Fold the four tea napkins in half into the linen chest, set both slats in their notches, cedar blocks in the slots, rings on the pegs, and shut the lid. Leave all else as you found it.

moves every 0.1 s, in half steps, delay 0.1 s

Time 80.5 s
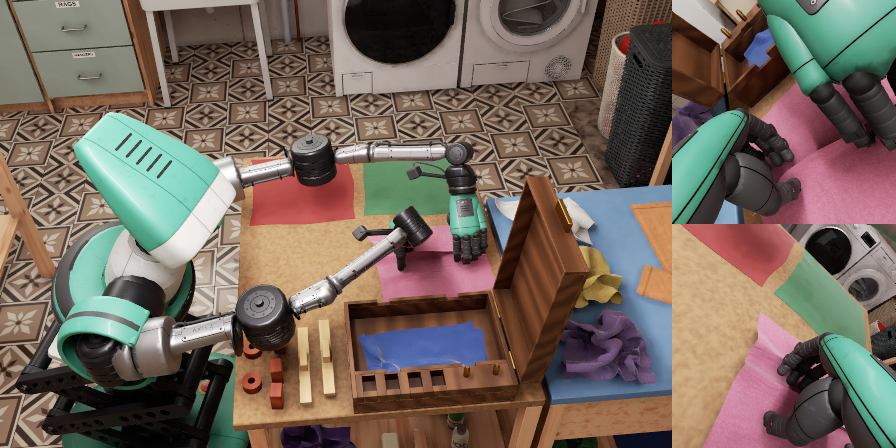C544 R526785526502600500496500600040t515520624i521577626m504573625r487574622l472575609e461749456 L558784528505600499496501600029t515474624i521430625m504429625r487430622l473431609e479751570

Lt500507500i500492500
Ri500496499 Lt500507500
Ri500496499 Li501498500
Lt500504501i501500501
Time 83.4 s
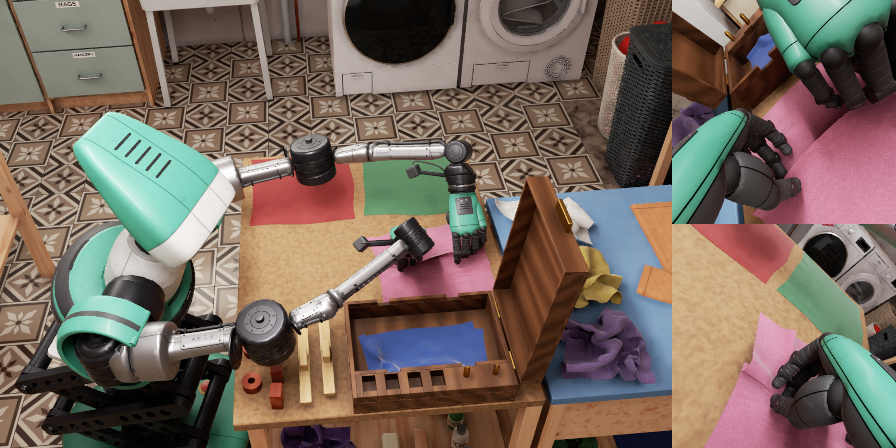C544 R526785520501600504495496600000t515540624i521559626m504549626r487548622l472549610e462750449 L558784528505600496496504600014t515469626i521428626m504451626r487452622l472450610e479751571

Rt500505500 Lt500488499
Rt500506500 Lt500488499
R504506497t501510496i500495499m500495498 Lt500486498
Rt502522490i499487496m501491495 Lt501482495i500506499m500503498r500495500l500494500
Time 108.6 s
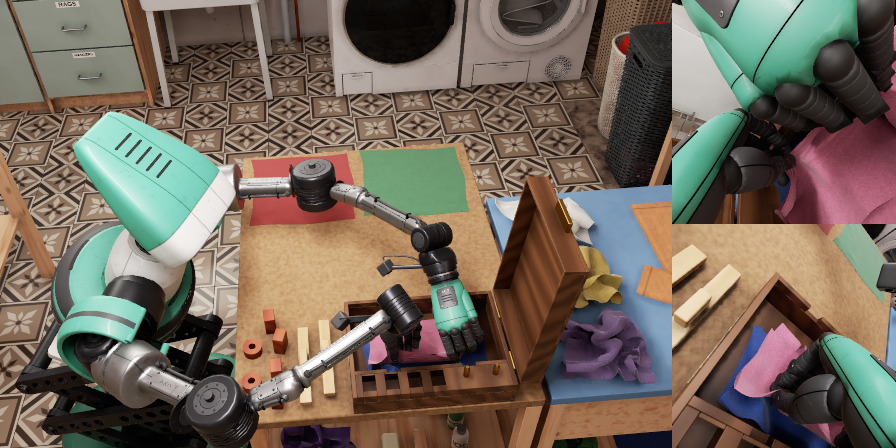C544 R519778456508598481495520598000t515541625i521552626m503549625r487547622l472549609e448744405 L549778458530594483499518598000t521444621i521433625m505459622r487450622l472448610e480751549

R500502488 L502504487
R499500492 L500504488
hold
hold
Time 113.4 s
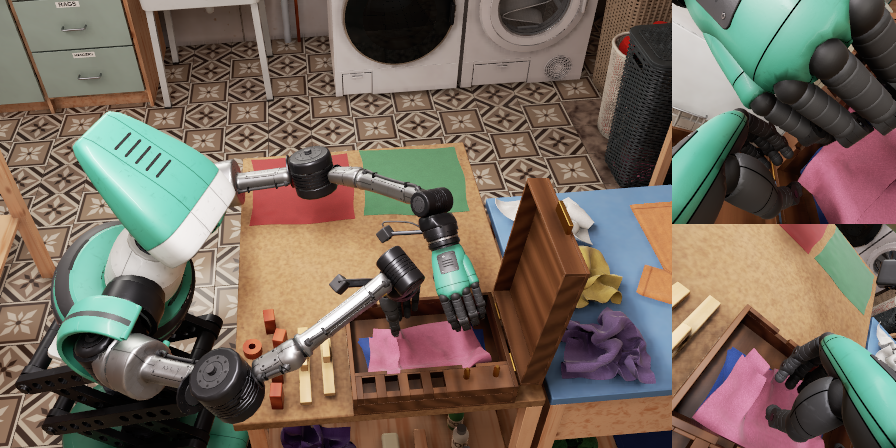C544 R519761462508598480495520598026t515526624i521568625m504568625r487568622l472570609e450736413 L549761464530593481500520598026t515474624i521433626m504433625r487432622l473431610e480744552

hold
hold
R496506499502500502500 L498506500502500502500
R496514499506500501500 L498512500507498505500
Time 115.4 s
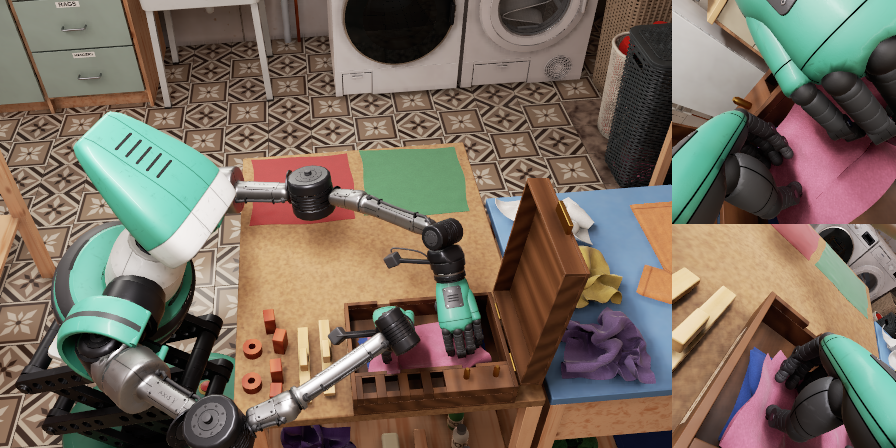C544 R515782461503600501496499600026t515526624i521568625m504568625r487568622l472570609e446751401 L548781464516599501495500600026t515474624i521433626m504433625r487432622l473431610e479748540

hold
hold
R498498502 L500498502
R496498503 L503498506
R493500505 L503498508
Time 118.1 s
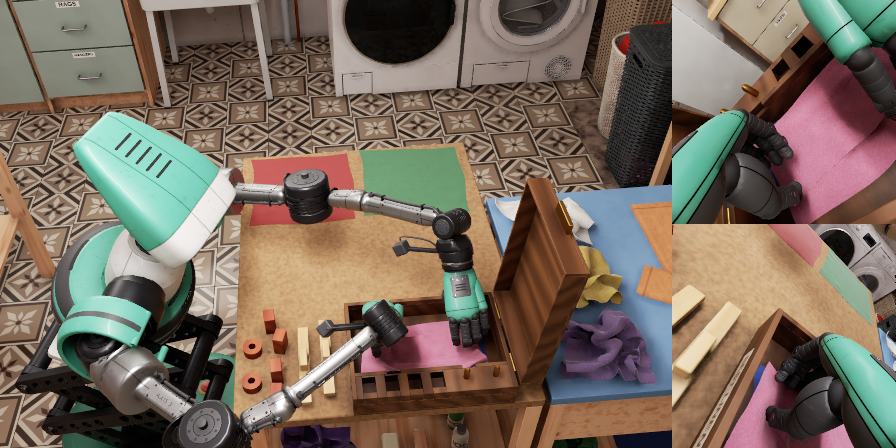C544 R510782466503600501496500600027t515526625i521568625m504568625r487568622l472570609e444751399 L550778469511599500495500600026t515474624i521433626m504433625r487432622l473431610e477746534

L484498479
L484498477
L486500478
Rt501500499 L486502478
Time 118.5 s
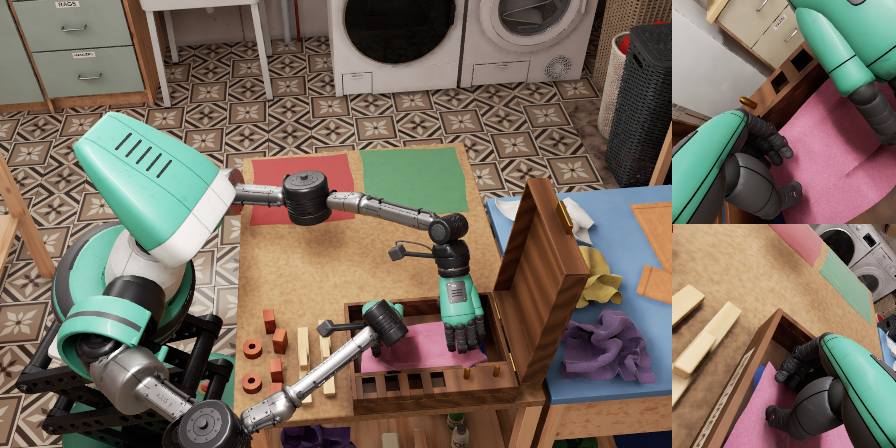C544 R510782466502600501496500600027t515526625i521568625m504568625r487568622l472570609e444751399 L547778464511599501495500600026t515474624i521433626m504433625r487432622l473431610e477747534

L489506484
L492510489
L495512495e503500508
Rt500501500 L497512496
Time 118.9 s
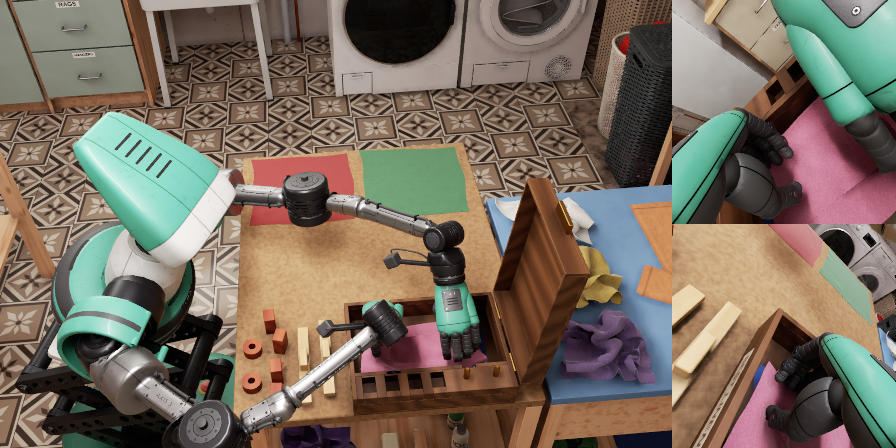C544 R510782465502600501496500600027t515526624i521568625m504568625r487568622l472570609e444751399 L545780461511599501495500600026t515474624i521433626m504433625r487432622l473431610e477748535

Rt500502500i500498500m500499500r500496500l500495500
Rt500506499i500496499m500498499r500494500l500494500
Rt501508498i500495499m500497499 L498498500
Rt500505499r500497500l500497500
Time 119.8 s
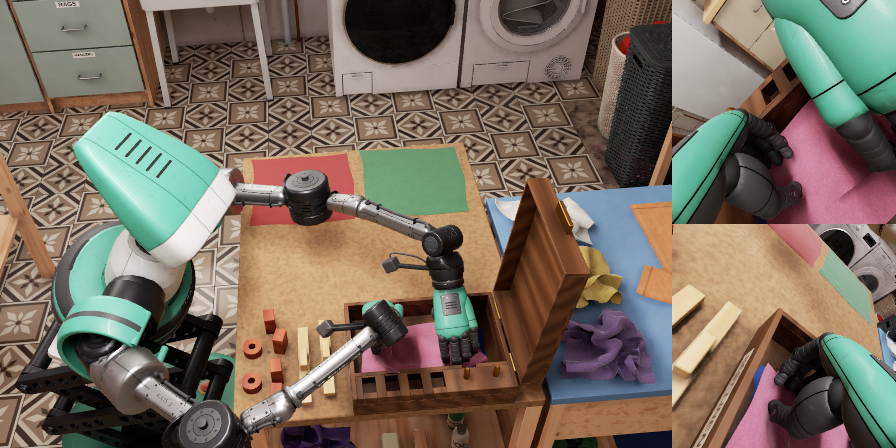C544 R510782465502600501496500600018t515531623i521563624m504565625r487560622l472563609e444751399 L545782461511599501495500600026t515474624i521433626m504433625r487432622l473431610e478748536

Rt500498501i500501501 L501500506
Rm500500501 L501498508
Rr500499500l500499500 L501498508
Ri500499500m500499500 L502498510
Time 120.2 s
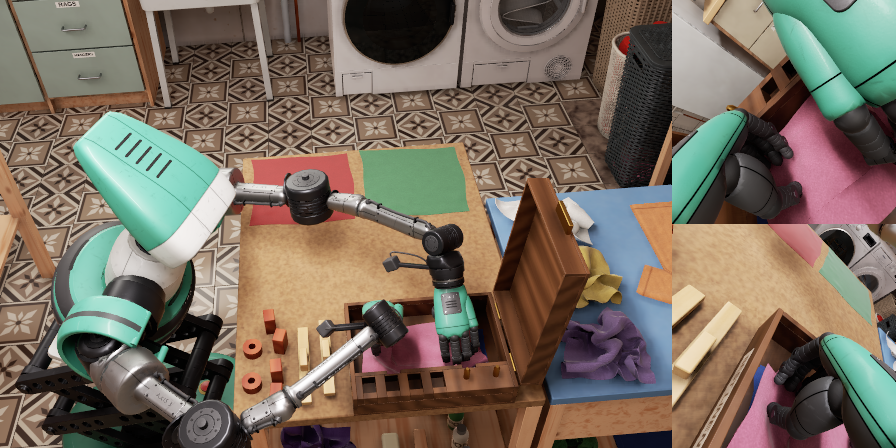C544 R510782466502600501496500600021t515529624i521565625m504565625r487560622l472562609e444751399 L545782462511599501495500600026t515474624i521433626m504433625r487432622l473431610e478748537

Ri500498500r500498500l500498500 L504500511
Rt500501500 L504500511
Rm500499500 L502498512
L502498512
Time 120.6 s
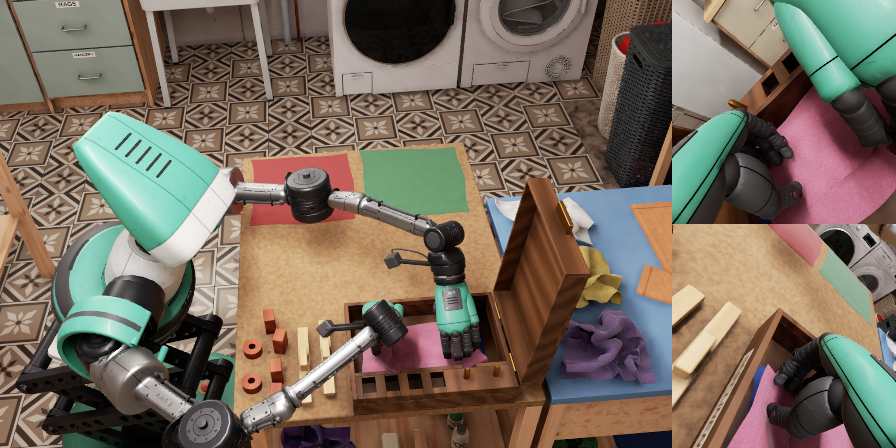C544 R510782466502600501496500600019t515529624i521563625m504564625r487558622l472560609e444751399 L546782464511599501495500600026t515474624i521433626m504433625r487432622l473431610e478748539

Rm500499500 L504498511
Rm500499500r500499500l500499500 L502500510
Ri500499500 L501500508
L501500508
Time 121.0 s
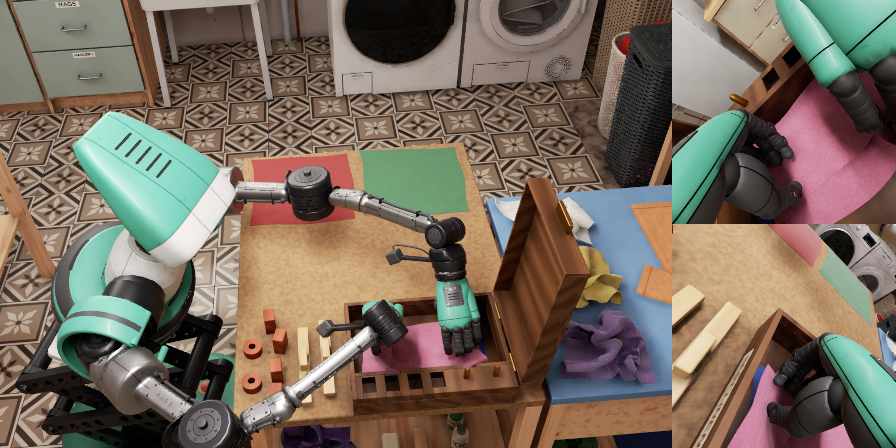C544 R510782465502600501496499600018t515530624i521563625m504563625r487558622l472559609e444751399 L547782466511599501495500600026t515474624i521433626m504433625r487432622l473431610e479748540

Rt500501500 L501498506
Rm500499500 L501498504
hold
Rr500499500l500499500
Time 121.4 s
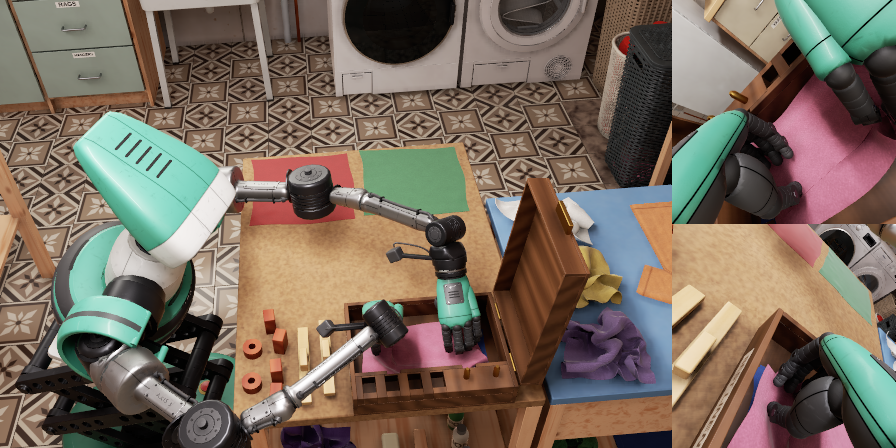C544 R510782465502600501496500600016t515530624i521562625m504562625r487557622l472558609e444751399 L547782468511599501495500600026t515474624i521433626m504433625r487432622l473431610e479748541

Rt500501500i500499500
hold
L498500498504500501500
Rm500499500r500499500 L497500496511500504500
L497498494513498504500
Rl500499500 L497498494511498504500
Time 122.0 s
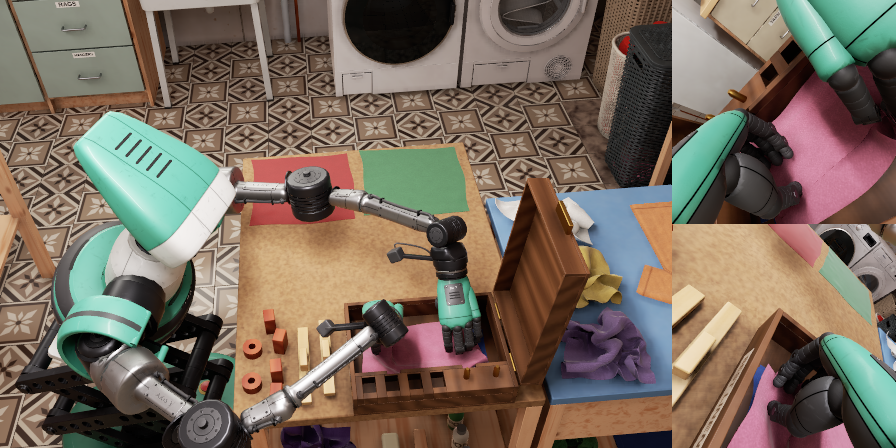C544 R510782466502600501496500600015t515531624i521561625m504562625r487556622l472558609e444751399 L547782467509599504495496600026t515474624i521433626m504433625r487432622l473431610e478747537

Rt500501500i500499500 L498498498509498503500
L494498499507500503500e469492432
Le474494448
Rm500499500r500499500
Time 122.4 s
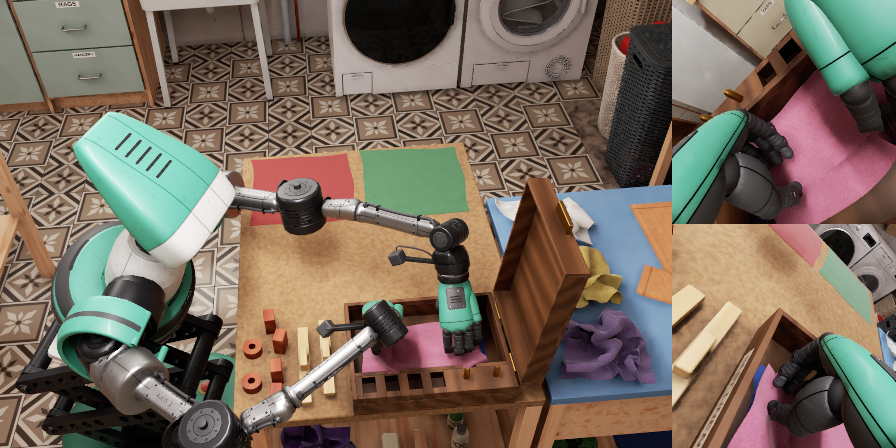C544 R510782466502600501496500600014t515532624i521560625m504561625r487555622l472557609e444751399 L547781467507599511494490599026t515474624i521433626m504433625r487432622l473431610e473745524

L500498500502500500500
L498500500
Rt500501500l500499500 Le498500498
Ri500499500
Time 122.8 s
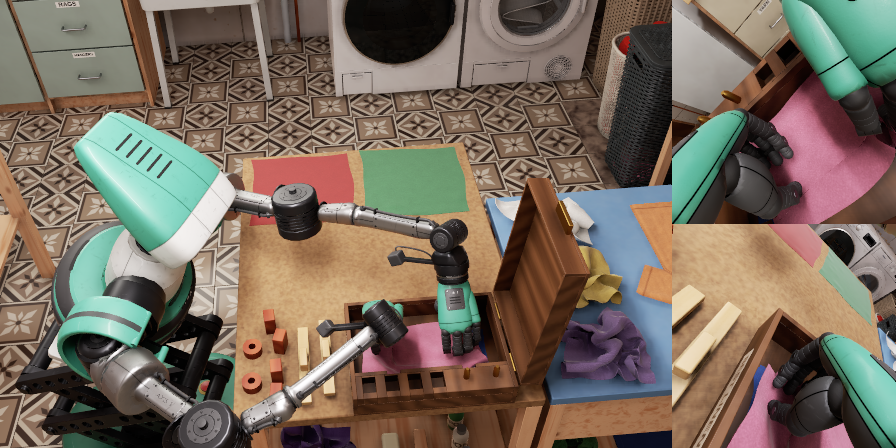C544 R510782466503600501496500600013t515532624i521560625m504560625r487555622l472557609e444751399 L546781467507599512495489599026t515474624i521433626m504433625r487432622l473431610e472745523

hold
Rm500499500
Rr500499500
L500500500e507502515
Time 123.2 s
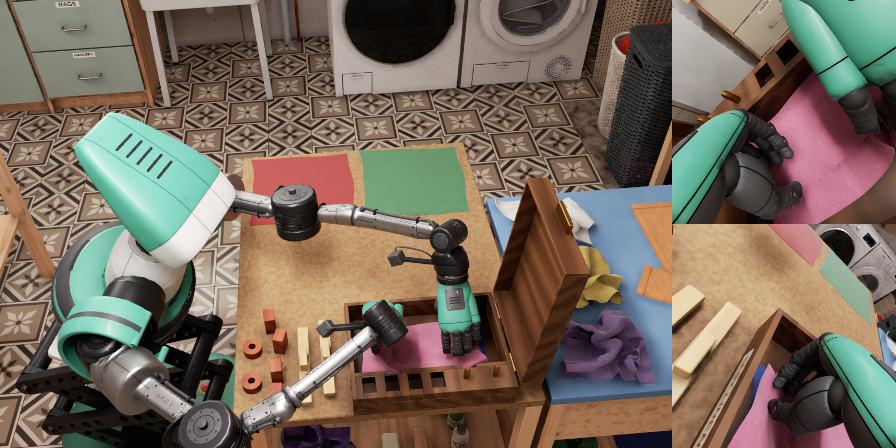C544 R510782466502600501496500600011t516533624i521559625m504559625r487555622l472556609e444751399 L546782467507599512495489599026t515474624i521433626m504433625r487432622l473431610e472745522

Rt500501500l500499500 L500502500e513504528
hold
Ri500499500
hold
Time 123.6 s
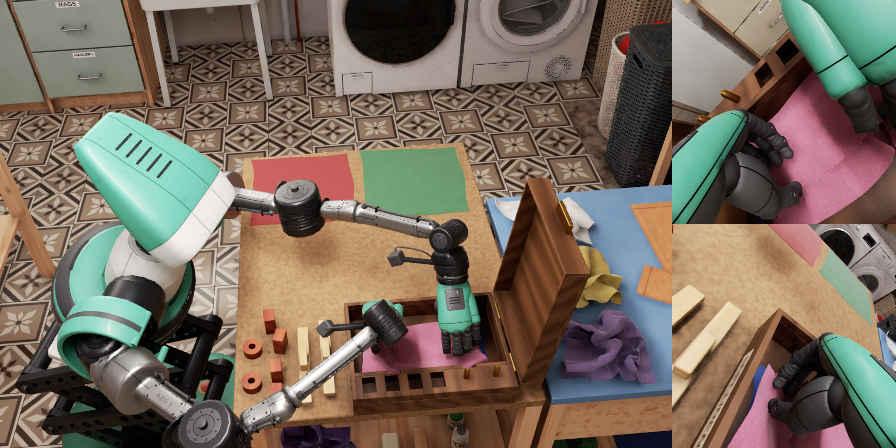C544 R510782465502600501496500600009t516534624i521558625m504559625r487553622l472555609e444751399 L546782467507599512495489599026t515474624i521433626m504433625r487432622l473431610e473746525

Rm500499500r500499500
Li500499499
L500500502
Rt499501500 L501500504e506500521
Rl500499500e498494502 L501500506e510502531
Ri500499500 L502500510e508502523
Rm500499500 L499498508i500501501e503502518
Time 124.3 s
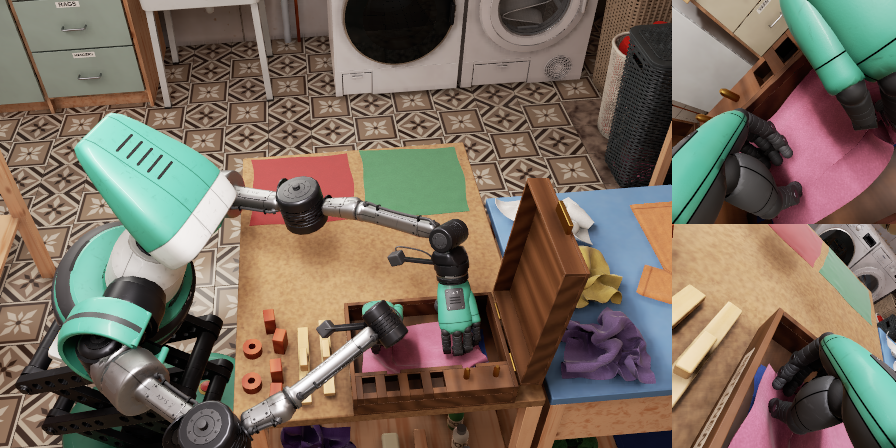C544 R510782466502600501496500600009t515535624i521558625m504558625r487553622l472555609e444751399 L546782468507599512495489599026t515474624i521432625m504433625r487432622l473431610e475746529

Rr500499500 L499500508
Rt500501500 L501500508
Rl500499500 L502502510
Rt500495500i500506500m500506500r500507499l500510500 L501500508
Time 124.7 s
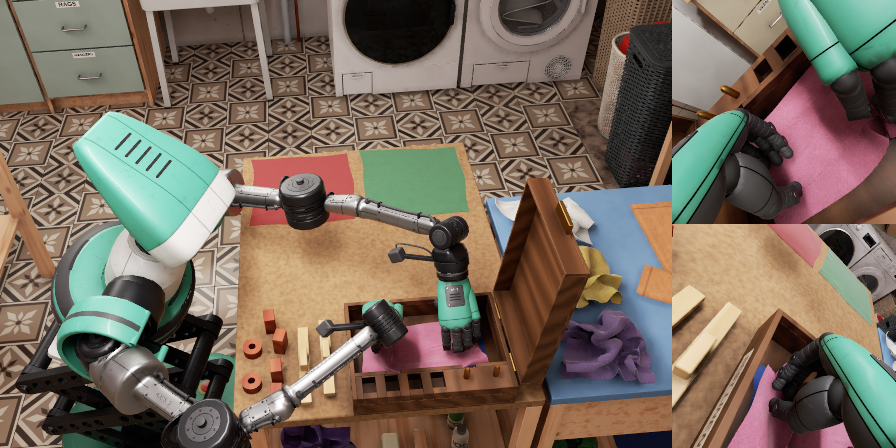C544 R510782465503600501496500600007t515535624i521557625m504557625r487552622l472554609e444751399 L546782469507599512495489599026t515474624i521432626m504433625r487432622l473431610e476746532

Rt500491500i500510500m500510500r500513500l500515500 L502500510
L502500510
Rr500509501l501507500 L499500508
Rr500505500 L499500506
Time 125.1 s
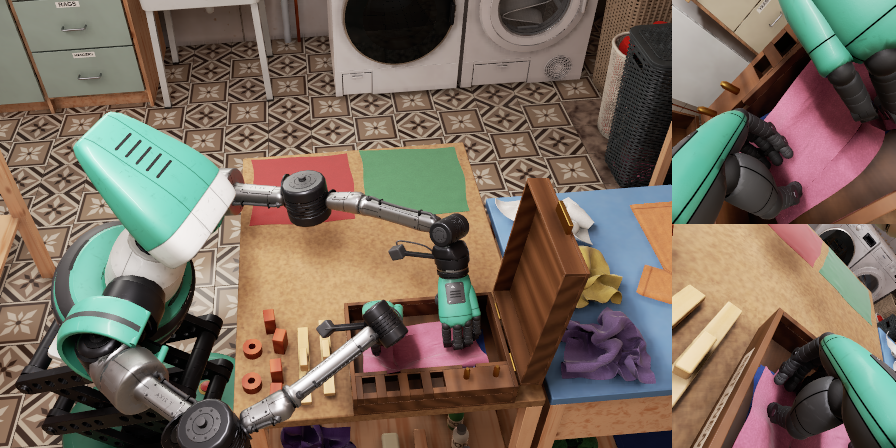C544 R510782466502600501496499600023t515528624i521566625m504566625r487563621l472567609e444751399 L547782471507599512495489599026t515474624i521432626m504433625r487432622l473431610e477746534

Rl500501500
L501500504
hold
hold
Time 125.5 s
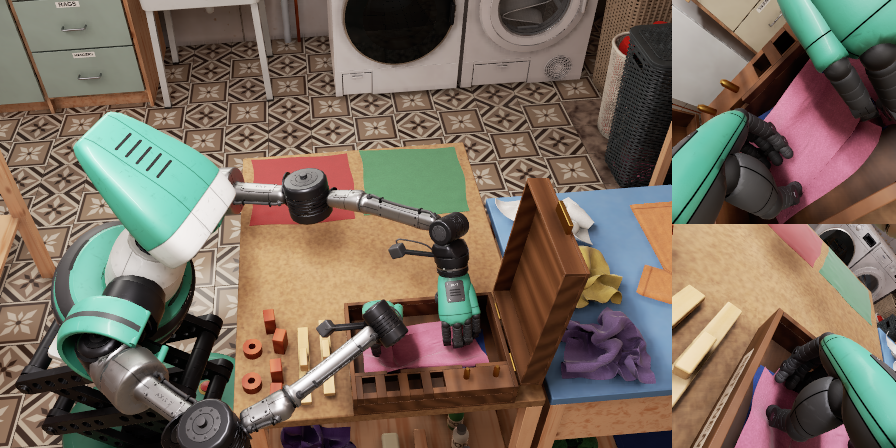C544 R510782466503600501496499600025t515527624i521567625m504567625r487568621l473570609e444751399 L547782472507599512495489599026t515474624i521432626m504433625r487432622l473431610e477746535

hold
Li500501499
Lt500501500i500500499m500499500r500499500l500499500
R500494500t500494500i500506500m500506500r500506500l500506500 L500496500t500506500i501493499m500493500r500493500l500493500
R500484500t500488500i500512500m500512500r500511500l500511500 L498486500t500512500i501486500m500488500r500489500l500488500
R498476500t500486500i500514500m500514500r500512500l500513500 L498476498t500513500i500484500m500487500r500489500l500487499
R498472500r500509500l500509500 L498472500i499491500r500492500
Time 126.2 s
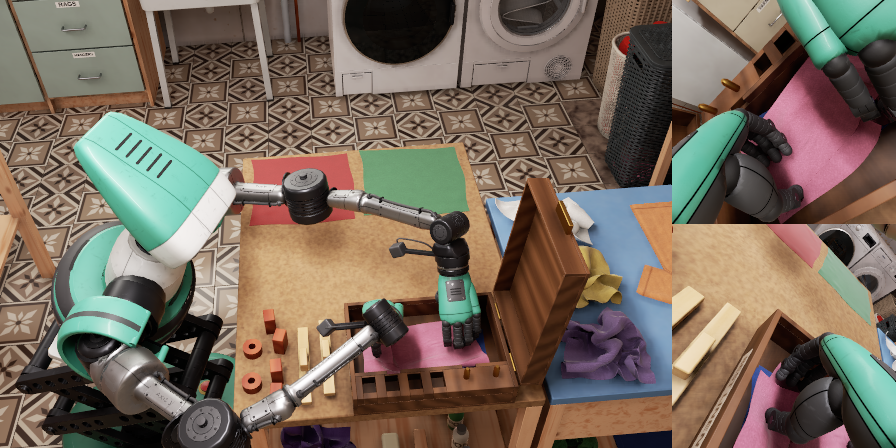C544 R510780465502600501496499600042t515519625i521576626m504576625r487576622l472578609e444750399 L547780472506599512495489599044t515482624i522423625m504424625r487423622l472421610e477745534

R496468503 L496470501498500498500i499497500
R495468507 L494468503496500499500i500501501l500499500
R492468512 L493464507494500499500
R488466514 L492464510494500499500
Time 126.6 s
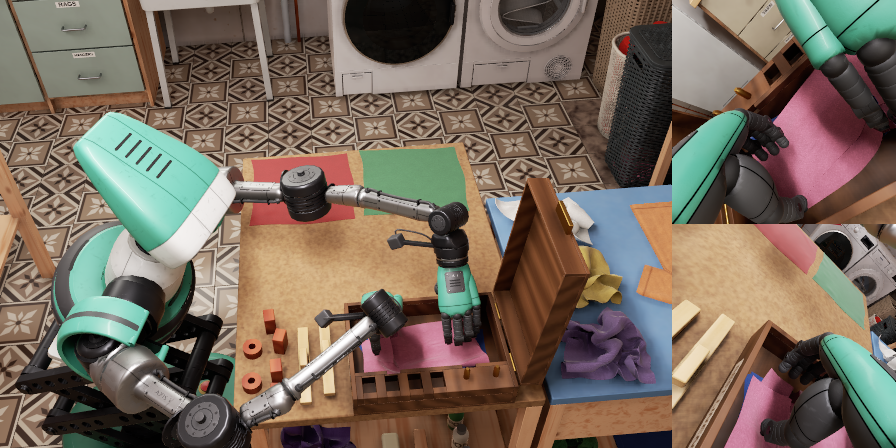C544 R510774466502600501496500600056t515512624i521582625m504582625r487582622l472585609e445748400 L546775472507599510495490599056t515489624i521417625m504418625r487418622l472415609e477743535

R486466515 L492466510492500499500
R488468514 L489466508492500501500
R488470512 L489468508492502501500
R490470512e499478506 L491470508492502499500
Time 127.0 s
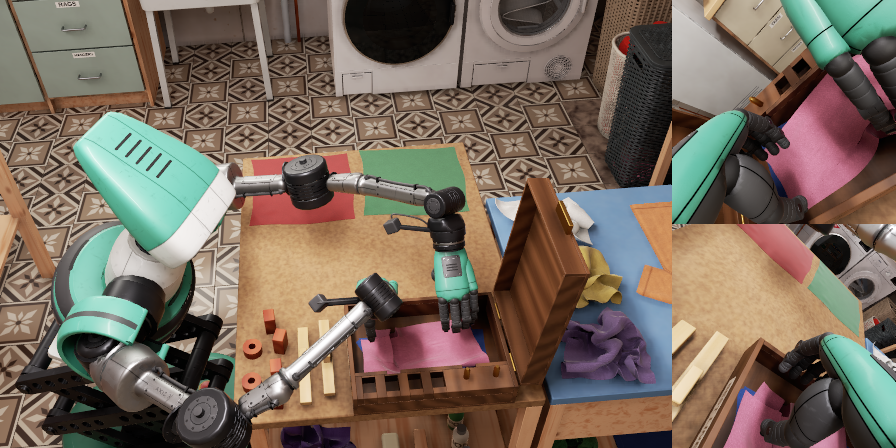C544 R507767469502600501496500600056t515512624i521582625m504583625r487583622l472585609e445745402 L544767474507600504495496600056t515489624i521418626m504418625r487418622l472415609e478741543

R490474510e499480504 L493474507494500499500
R492478510 L493478507496500499500e501488518
R495488505 L494486503496500501500
R498492502
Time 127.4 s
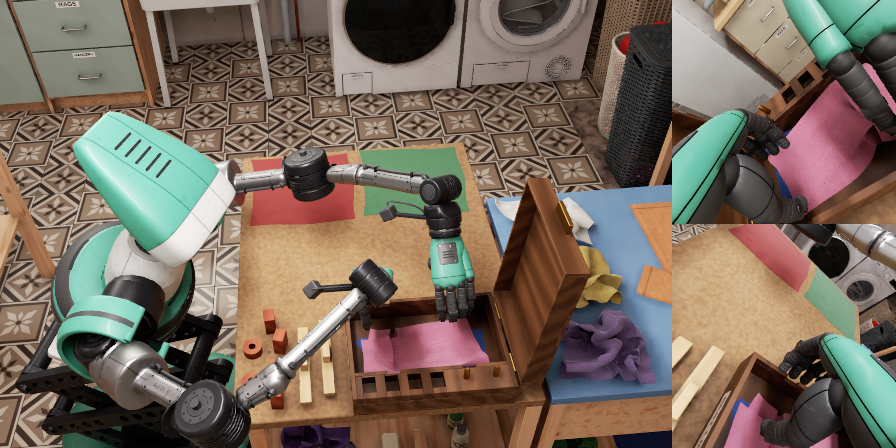C544 R505762471502600501496500600056t515512624i521582625m504583625r487583622l472585609e445742402 L543762475508600500495500600056t515489624i521418626m504418625r487418622l472415609e478739547

hold
hold
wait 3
R500500498
hold
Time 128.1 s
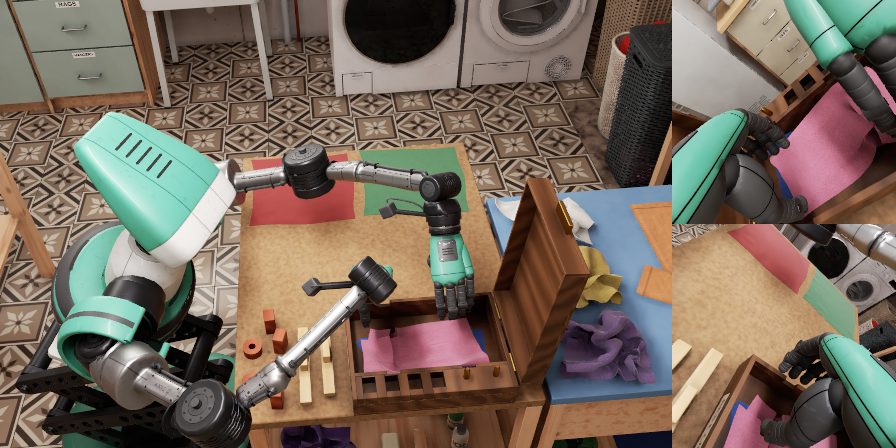C544 R505761471502600501496500600056t515512624i521582625m504583625r487583622l472585609e445742402 L543761475507600499495501600056t515489624i521418626m504418625r487418622l472415609e478739547

hold
R500500500t500502500r500499500
R505504495t500507500i500494500m500494500r500494500l500495500 L501498504
R510506490498500502500t500513500i500488500m500489500r500488500l500489500 L503498506502500498500
R514510487t500512500i500488500m500488500r500488500l500489500 L508498509501500496500
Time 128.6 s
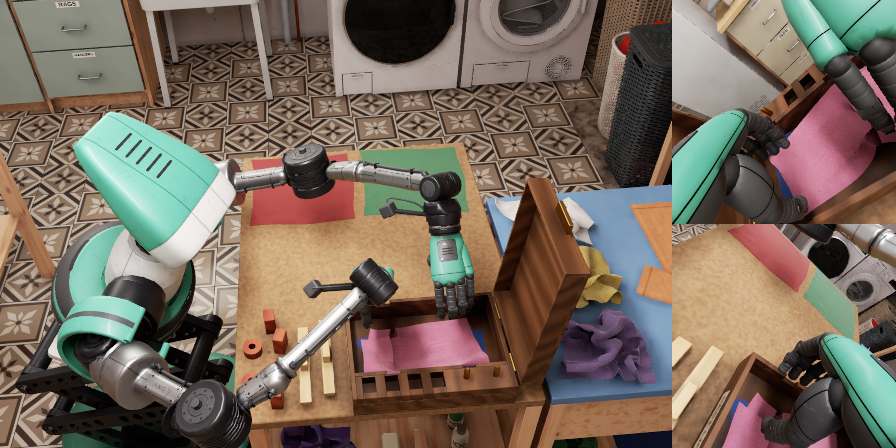C544 R506762471502600501496500600048t515516625i521579626m504579625r487579622l472581610e445742402 L543761476508600499495501600056t515489624i521418626m504418625r487418622l472415609e478739547

R518512485t500511500i500488500m500488500r500488500l500490500 L508496509
R521514482t500502499i500497499m500499500r500495500 L508496511499500496500
R523514480t501513496i500492498m500497499r500496500l500495500 L506496509499500494500
R523516480500500502500t500502500i500498500m500497500 L508496511501500494500
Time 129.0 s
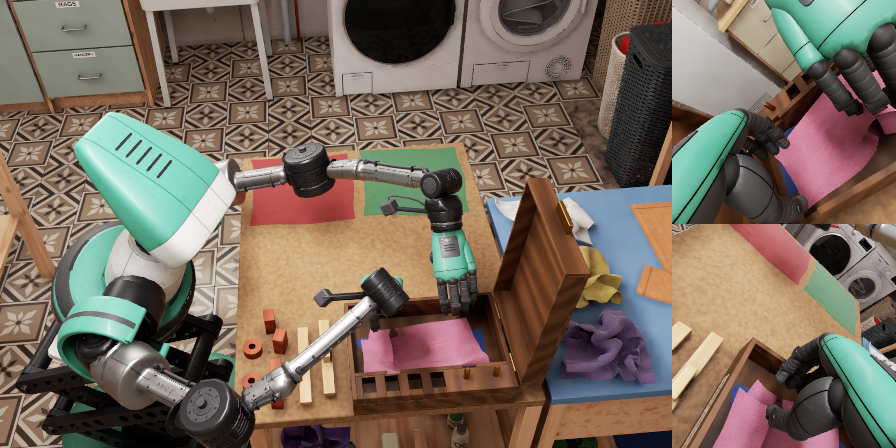C544 R511765466501600500496500600023t515529623i521566625m504569625r487566622l472569610e447743404 L545761478511599500495501600056t515489624i521418626m504418625r487418622l472415609e478739549

R525516479t501507499i500496500m500497500r500499500 L508496513501500496500
R525518479t502515495i500491497m500495498 L508496511501500496500
R523520480t500498500i500501500m499500500 L508496513499500494500
R515526481500500500500t500503499i500498500m500498500 L508496513499500494500
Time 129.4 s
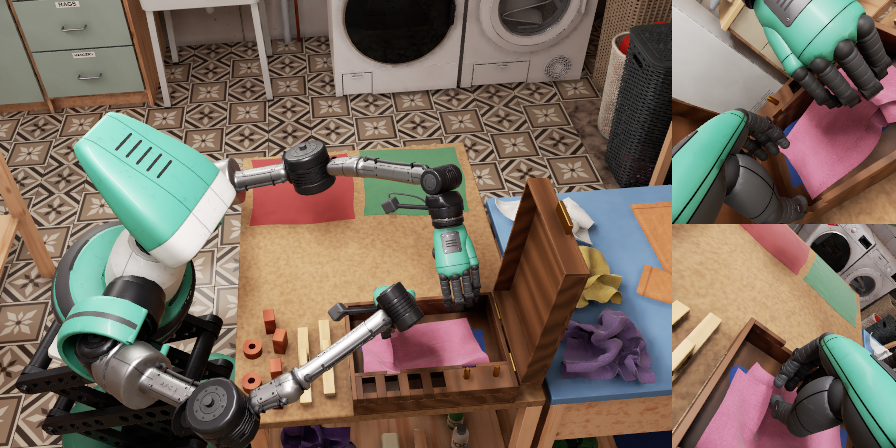C544 R515769463500600500496500600005t516541621i521558623m504564624r487565622l472567610e448745405 L547760480514599500495501600056t515489624i521418626m504418625r487418622l472415609e478739550

R509532484t499489504i500506503m500501502 L510496512501500496500
R506532487t500499501i500501500m500501500 L510496510501500496500
R506530489t499493502i500503500m500501500e495508493 L508496511501500494500
R503530495 L506496511
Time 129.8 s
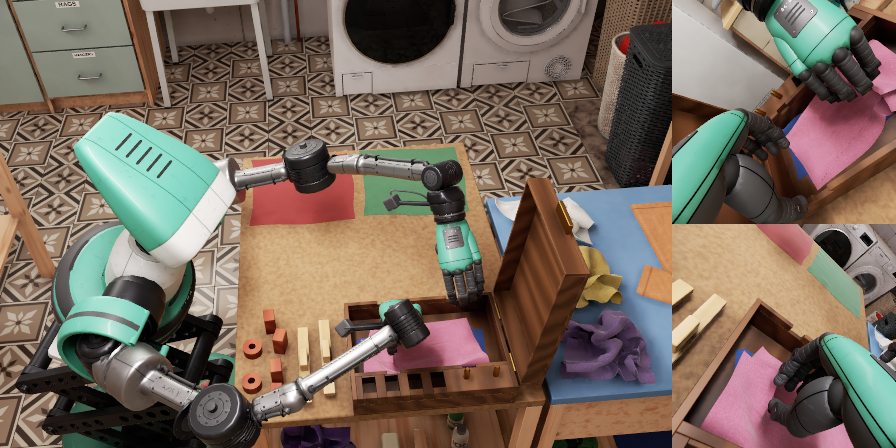C544 R518775459500600501496499600015t516533623i521562625m504565625r487565622l472567610e448748405 L549760482518598500495501600056t515489624i521418626m504418625r487418622l472415609e478739551

R500528500i500502501 L506496509499500496500
R498526500 L505498507499500496500
R500520500 L505498507
R500510500
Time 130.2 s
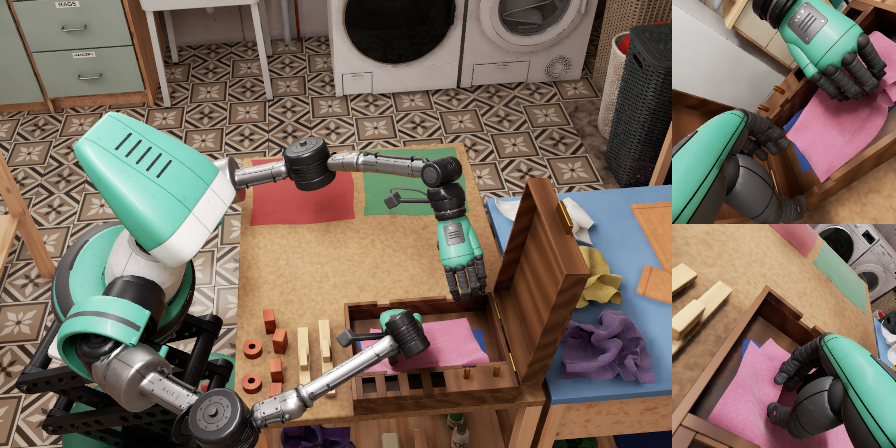C544 R518781459500600500496500600020t515529624i521565626m504565625r487565622l472567610e448750404 L551759484521598500495501600056t515489624i521418626m504418625r487418622l472415609e478739553

hold
hold
hold
R500502500
hold
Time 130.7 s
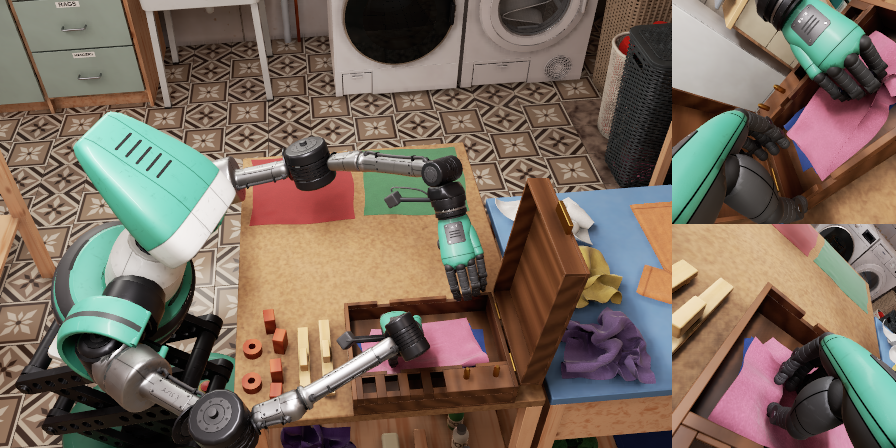C544 R518782459500600500496500600020t515529624i521565626m504565625r487565622l472567610e448751403 L551759484521598500495501600056t515489624i521418626m504418625r487418622l472415609e478739553

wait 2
R498500500
R498502500
R500502500
hold
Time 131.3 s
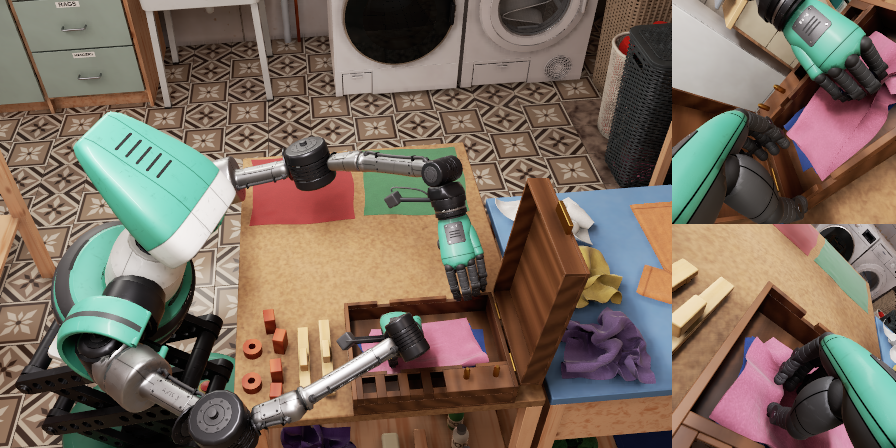C544 R518783459500600500496500600020t515529624i521564626m504565625r487565622l472567610e448751403 L551759484521598500495501600056t515489624i521418626m504418625r487418622l472415609e478739553

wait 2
Ri501500499
hold
R498502500
Rt500501500i500501501m500501501r500498500l500498500
Rt501505499i499499500m500499500r500496500l500495500
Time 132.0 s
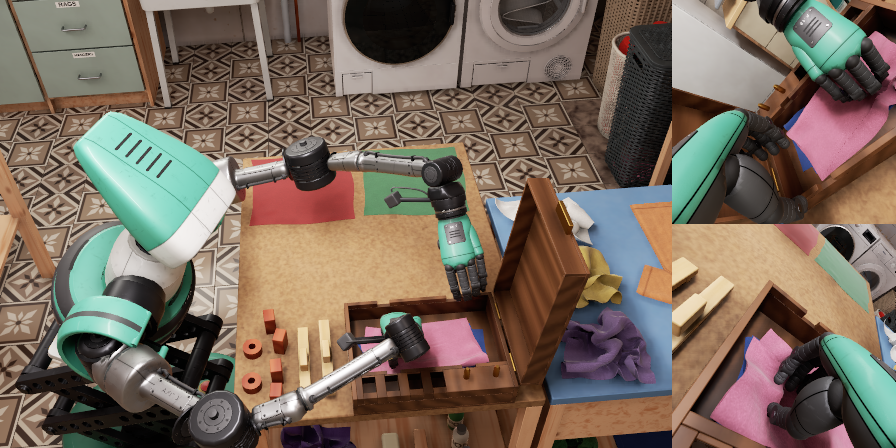C544 R518783459500600500496500600020t515529624i522564625m504565625r487565622l472567610e448751403 L551759484521598500495501600056t515489624i521418626m504418625r487418622l472415609e478739553

R500500500t501510497i499497499
Rt501510497i500496499m500497499r500497500
Rt500505499i500498500m500499500
Rt500500501
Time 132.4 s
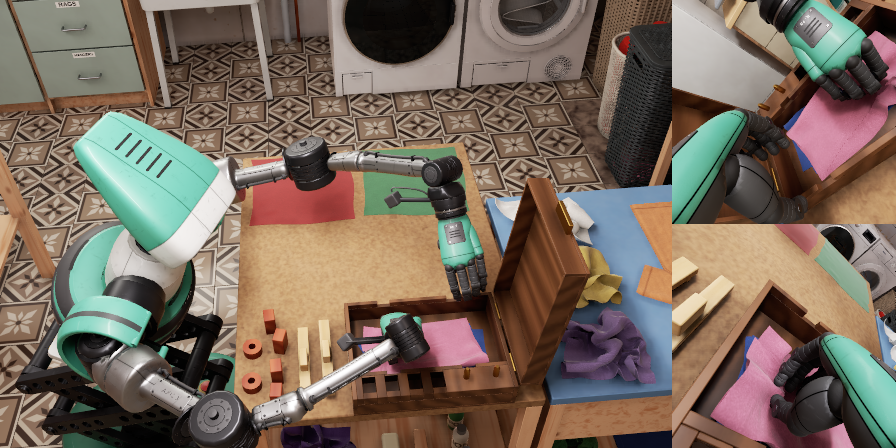C544 R518783459500600500496500600008t516539622i521561624m504563625r487561622l472562610e448751403 L551759484521598500495501600056t515489624i521418626m504418625r487418622l472415609e478739553

Rt500497501i500501500r500499500l500499500
R500500500t500497501m500499500r500498500l500498500
R500502500t500497501
Rt500497501i500501501
hold
Rt500498501m500501500
hold
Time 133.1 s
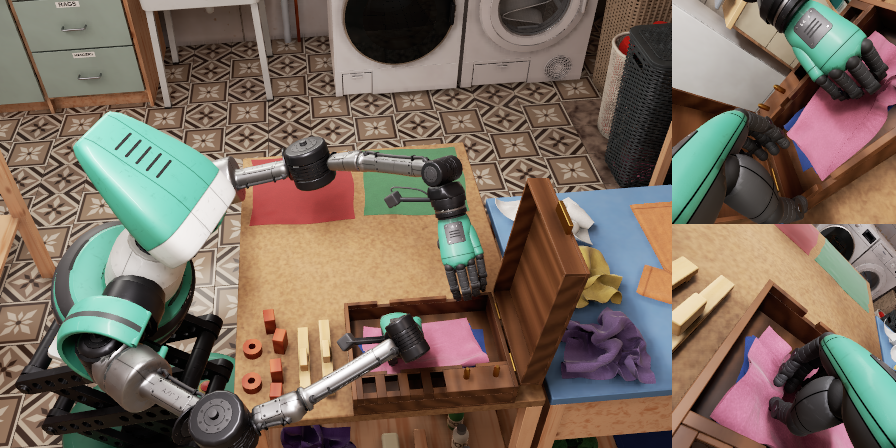C544 R518783459500600501496499600013t516534624i521561625m504563625r487558622l472560610e448752403 L551759484521598500495501600056t515489624i521418626m504418625r487418622l472415609e478739553

hold
R498502502m500499500l500499500
R499502504r500499500
R499502504
R499502506
R499502508
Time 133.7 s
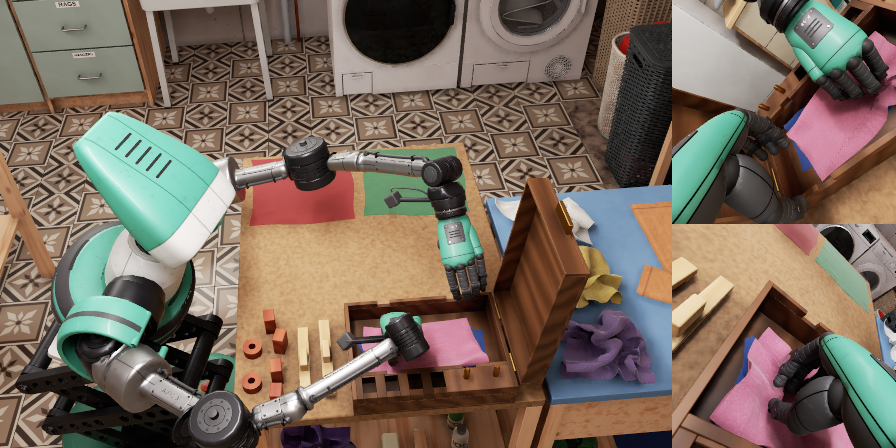C544 R518783459500600501496500600013t515534624i521561625m504562625r487558622l472560610e448752403 L551759484521598500495501600056t515489624i521418626m504418625r487418622l472415609e478739553

R500502510
R500502510
R498502511
R498502513
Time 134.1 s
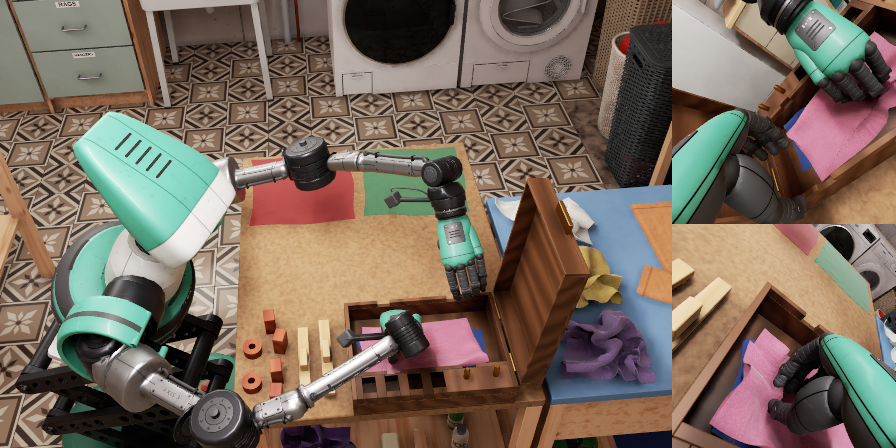C544 R518783461500600500496500600013t515533624i521561625m504562625r487557622l472559610e448752404 L551759484521598500495501600056t515489624i521418626m504418625r487418622l472415609e478739553

R498502513
R500502512
R500502510
R500502510
